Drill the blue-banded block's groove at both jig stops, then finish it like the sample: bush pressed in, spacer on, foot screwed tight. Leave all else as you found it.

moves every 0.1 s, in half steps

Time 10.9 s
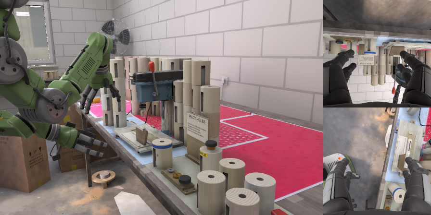C512 R436550508486590542575482564126t518426647i518574647m482574647r482426647e418534422 L438583474574547548446500584106t518561646i518439646m482439646r482561646e315539448

R499532498e500536500 L500532500e500536500
R499518498e500522500 L499520498e500520500
hold
hold
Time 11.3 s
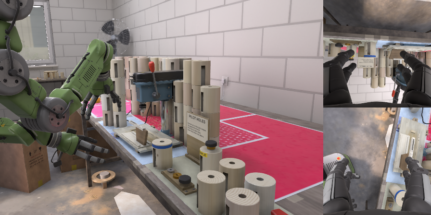C512 R436555508486590542575482564126t518426647i518574647m482574647r482426647e418539422 L438587474574547548446500584106t518561646i518439646m482439646r482561646e315544448

hold
hold
B501501499
B508505491
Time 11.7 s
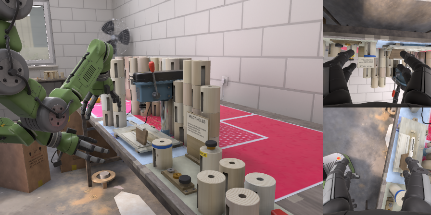C512 R437555508487590542575481563126t518426647i518574647m482574647r482426647e418539422 L438587474574547548446500584106t518561646i518439646m482439646r482561646e315544448

L497498499 B519511478
B532518463
B542523452
B549527445
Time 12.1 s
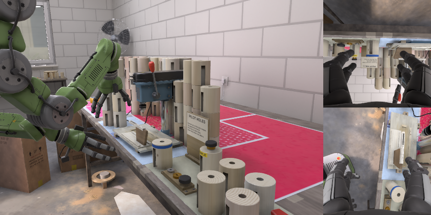C512 R448555514492590544582481554126t518426647i518574647m482574647r482426647e419539430 L445587480580547538457500590106t518561646i518439646m482439646r482561646e320544466

B551528443
B550527444
B545524449
R499496491 B536520458
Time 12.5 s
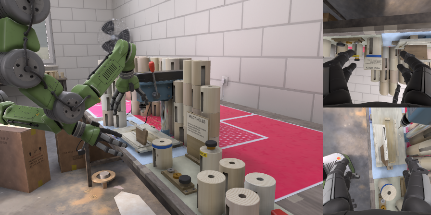C512 R465555523499590544590482540126t518426647i518574647m482574647r482426647e423539444 L457587490585547525472500596106t518561646i518439646m482439646r482561646e331544496

B524514471
B512507486
hold
hold
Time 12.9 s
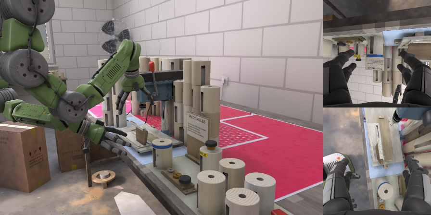C512 R469555524500590544591482537126t518426647i518574647m482574647r482426647e424539447 L460587491586547521476500597106t518561646i518439646m482439646r482561646e335544506

hold
hold
hold
hold
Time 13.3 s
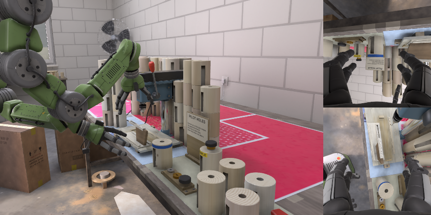C512 R469555523500590544591482537126t518426647i518574647m482574647r482426647e424539447 L460587491586547522476500597106t518561646i518439646m482439646r482561646e335544505

hold
hold
hold
L520510502
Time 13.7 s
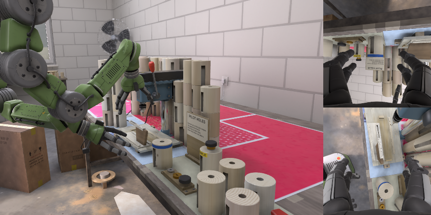C512 R469555523501590544591481537126t518426647i518574647m482574647r482426647e424539448 L460587491586547522476500597106t518561646i518439646m482439646r482561646e335544505

L542524506499498503500
L559534507
L569538508499496503500
L572538509499496503500
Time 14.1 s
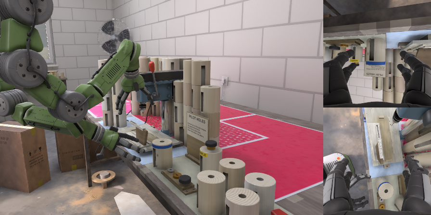C512 R469555523501590544591482537126t518426647i518574647m482574647r482426647e424539448 L474595493584548523473500596106t518561646i518439646m482439646r482561646e348545501

L565536509499498503500
L549530507499498503500
L534520505499498503500
L515508502
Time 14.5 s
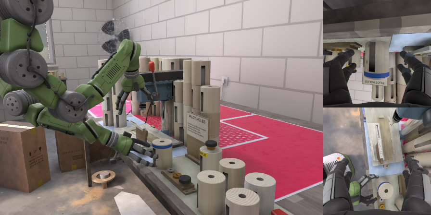C512 R469555523501590544591482537126t518426647i518574647m482574647r482426647e424539448 L484601494583550524472500596106t518561646i518439646m482439646r482561646e361544498

L503502501
hold
hold
L515502505t500497500i500503500m500503500r500497500
L533506510t500494500i500506500m500506500r500494500
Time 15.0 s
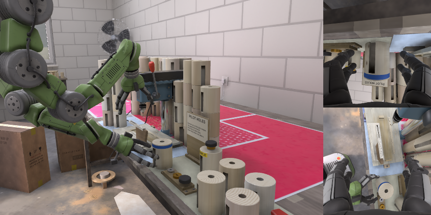C512 R469555523501590544591482537126t518426647i518574647m482574647r482426647e424539447 L486602495583550524472500596105t518560646i518439646m482439646r482561646e363544497

L541506512t500495500
L540506510500498500500i500506500m500506500r500494500
L535506511t500499500i500506500m500506500r500494500
L527506509t500499500i500506500m500506500r500494500
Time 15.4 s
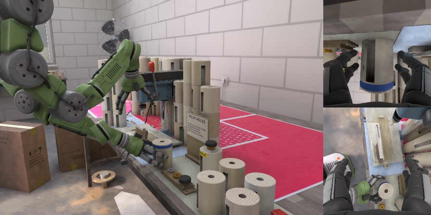C512 R469555523500590544591482537126t518426647i518574647m482574647r482426647e424539448 L495603497583550525471500596093t518555646i518447646m482447646r482553646e373542496

L515502505t500498500i500506500m500506500r500494500
Lt500496500i500506500m500506500r500494500
Lt500496500i500506500m500506500r500494500
Lt500496500i500506500m500506500r500494500
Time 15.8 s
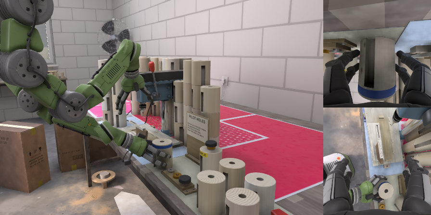C512 R469555523500590544591482537126t518426647i518574647m482574647r482426647e424539447 L497604498583550525471500596083t518552646i518453646m482453646r482547646e376541496

Lt500496500i500501500m500506500r500499500
Lt500495500m500500501
Lt500495500m500499500
Lt500495500i500509500m500509500r500490500
Lt500483499i500528496m500529495r500473497
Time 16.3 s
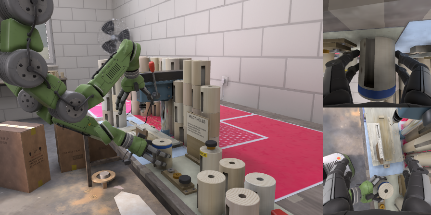C512 R469555523500590544591482537126t518426647i518574647m482574647r482426647e424539447 L497604498583550525471500596077t518547646i518454646m482455647r482546646e376541496

Lt500472496i500544489m500545488r500458490
Lt500468494i500547486m500547485r500453487
Li500545487m500545486
Lt500468494
hold
Lr500454487
hold
Rt500503500i500497500m500497500r500503500 L496496500
Rt500508500i500492500m500492500r500508500 L488474500497498499500
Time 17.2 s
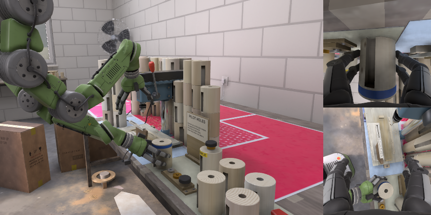C512 R469555523500590544591482537126t518426647i518574647m482574647r482426647e424539447 L497604498583550525471500596074t519546646i518456646m482458646r482545646e376541496

Rt500512500i500488500m500488500r500512500 L478452502494496502500
Rt500511500i500489500m500489500r500511500 L467446507485490502500
Rt500508500i500489500m500489500r500511500 L451456512476484503500
Rt500506500i500489500m500489500r500511500 L448468514472480504500
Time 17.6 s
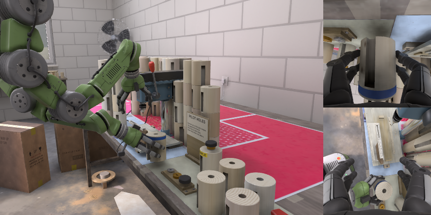C512 R469555523500590544591482537103t518440647i518559647m482559647r482441647e424539447 L489596500579555525464509593074t519546646i518456646m482458646r482545646e366541498

Rt500505500i500489500m500489500r500511500 L451476517470478505500
Rt500505500i500489500m500489500r500511500 L452478518468478506500
Rt500507500i500489500m500489500r500511500 L452478518468478506500
Rt500508500i500489500m500489500r500511500 L452480521470478505500
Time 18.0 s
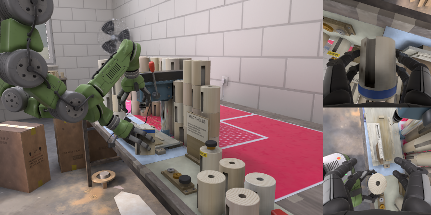C512 R469555523500590544591482537083t518447647i518546647m482546647r482454647e424539447 L478592503572565523449528581074t519546646i518456646m482458646r482545646e357541500

Rt500509500i500489500m500489500r500511500 L452482526470478505500
Rt500509500i500488500m500488500r500512500 L454482529470478505500
Rt500509500i500488500m500488500r500512500 L456482535468478506500
Rt500508500i500490500m500490500r500510500 L456486542468478506500
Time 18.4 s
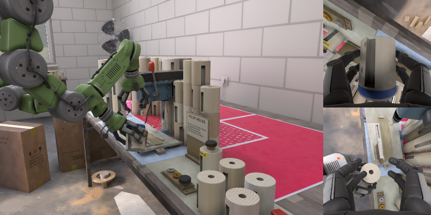C512 R469555523500590544591482537062t518457647i518535647m482535647r482465647e424539447 L469590509567572519437540566074t519546646i518456646m482458646r482545646e350540502

Rt500511500m500494500 L457488548470478505500
Rt500512500m500496500 L459488555470480505500
Rt500505499i500491498m500491498r500509498 L460488561471480507500
Rt500519494i500471489m500471489r500529489 L461492565471478507500
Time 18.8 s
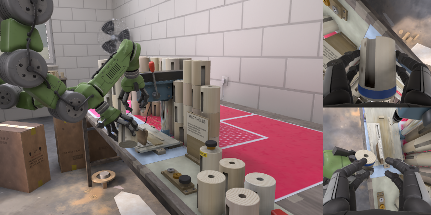C512 R469555523500590544591482537039t518471647i518526647m482525647r482474647e424539447 L459588521560579510425551542074t519546646i518456646m482458646r482545646e345538503

Rt500503499i500498499m500498499r500502499 L463492569471478507500
Rt500501501i500508502m500508502r500492502 L463492569471478507500
R500502500 L461494570469478508500
R510518505500496504500 L460494568469480508500
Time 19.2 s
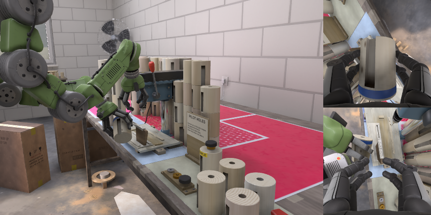C512 R469555523500590544591482537032t518475646i518523646m482523646r482477646e424539448 L451587536555584500418554516074t519546646i518456646m482458646r482545646e346536505

R519538512500492512500 L462494567471480507500
R527552516501490516500 L463494569471478507500
R532558517502490518500 L462494571471478507500
R531560518504488517500 L463496569471480507500
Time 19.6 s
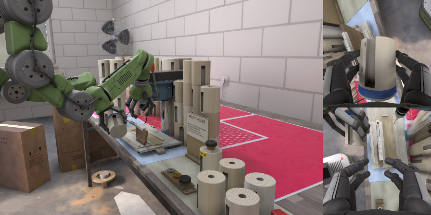C512 R475566527487589544590492543036t518474647i518526647m482526647r482474647e430539451 L443586551552585489415551491074t519546646i518456646m482458646r482545646e350534510

R526560519502488515500 L464496570471480507500
R516558518502492511500 L472498575471478507500
R507552519502496506500 L481504578471480507500
R497544518499498503500 L500514583472482508500
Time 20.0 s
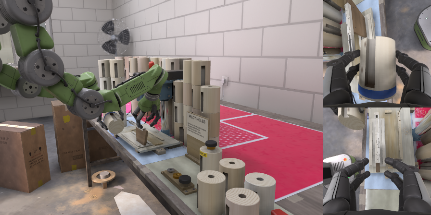C512 R479579531476587544587500549036t518474647i518526647m482526647r482474647e436538454 L437587567551583477416542467074t519546646i518456646m482458646r482545646e356531522

R492532514 L521522586475484506500
R493518507 L540522567486488504500
L547518541495492503500
L545514519
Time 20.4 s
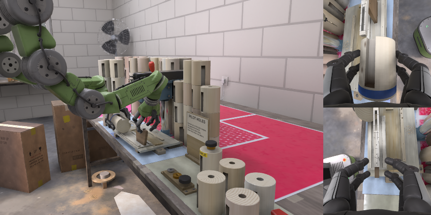C512 R478584534475587543587500549036t518474647i518526647m482526647r482474647e436539455 L444592582550581470418533454074t519546646i518456646m482458646r482545646e368526539

L539508509
L523504502
R499498498
hold
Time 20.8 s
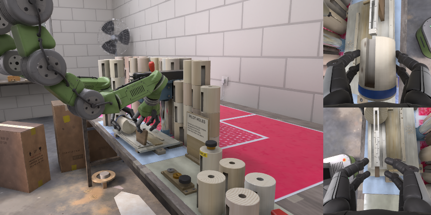C512 R478584534476587543587500549036t518474647i518526647m482526647r482474647e436539455 L450594583550582471418533454074t519546646i518456646m482458646r482545646e372524543

L499496498
hold
hold
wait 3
R498496497 L498496497
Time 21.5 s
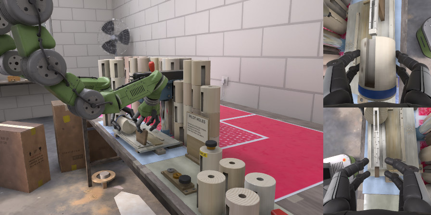C512 R478583534476587543587500549036t518474647i518526647m482526647r482474647e436539455 L450594583550582471418534454074t519546646i518456646m482458646r482545646e372524542

hold
hold
hold
R493512504 L502498496500502500500
R490524511 L503500493
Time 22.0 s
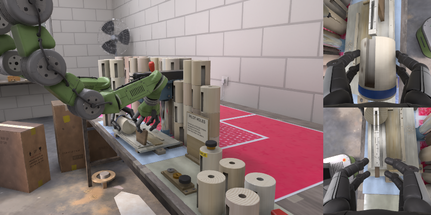C512 R477584534476587543587500549036t518474647i518526647m482526647r482474647e436539455 L450594583550582471418534454074t519546646i518456646m482458646r482545646e372524542

R491528513503500501500 L501502494
R490528511 L500500496
R490526511 L500500496
R491522508 L501500494
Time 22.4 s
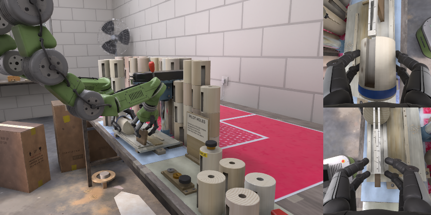C512 R476590537475586544587500549036t518474647i518526647m482526647r482474647e435540456 L451595582550582470418534454074t519546646i518456646m482458646r482545646e372524542

R495512503 L502500492
R497502499500502500500 L504498488
L505496485
L505496485
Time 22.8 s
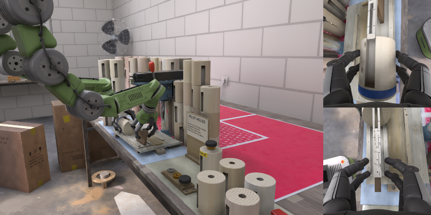C512 R475592538475586544587500549036t518474647i518526647m482526647r482474647e435540456 L452596580550582470418534454074t519546646i518456646m482458646r482545646e373525541

hold
L501496497
hold
hold
hold
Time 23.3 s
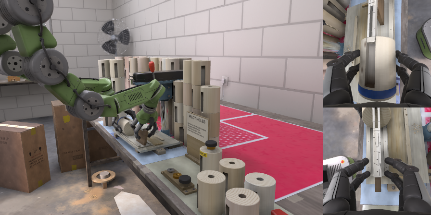C512 R475593538475586544587500549036t518474647i518526647m482526647r482474647e435540456 L452596579550582470418534454074t519546646i518456646m482458646r482545646e373525540

Rt500506500i500494500m500494500r500506500 L504496491
Rt500511500i500489500m500489500r500511500 L506496484
Rt500512500i500488500m500488500r500512500 L509496480499500498500
Rt500503500i500497500m500497500r500503500 L509496480
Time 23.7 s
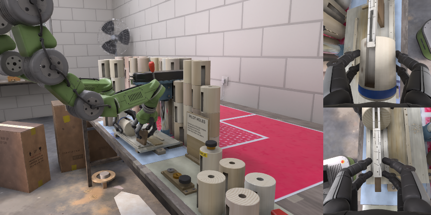C512 R475592538475586544587500549018t518483647i518517647m482517647r482483647e435540456 L454595577550581470418534454074t519546646i518456646m482458646r482545646e373525539

Rt500513495i500482493m500482493r500518493 L509496480
Rt500502500i500497500m500497500r500503500 L510496479
R497500499t500508497i500488496m500488496r500511496 L513498473
Rt500523487i500467480m500468480r500533480 L515498467
